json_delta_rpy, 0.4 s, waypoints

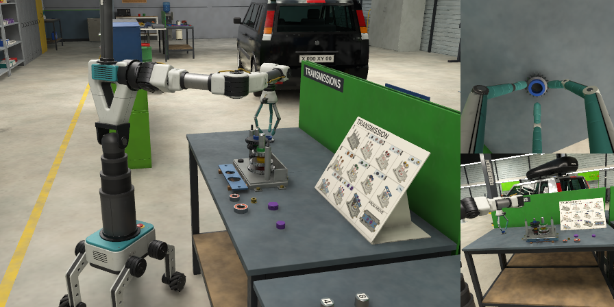R 454 -584 52, 0 0 -100, 34 94 0, 48, tips 0 -30 200, 26 15 200, -27 15 200. Base. Camera -1549 -1428 665, 84 44 -32, 46 -89 0

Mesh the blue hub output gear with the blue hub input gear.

{"arm": {"position": {"x": -0.2, "y": -0.1, "z": -25.2}, "thumb": {"thumb_x": 0.0, "thumb_y": -0.1, "thumb_z": 0.0}, "index": {"index_x": -0.4, "index_y": -0.4, "index_z": -0.1}, "middle": {"middle_x": -0.1, "middle_y": 0.1, "middle_z": 0.0}}}
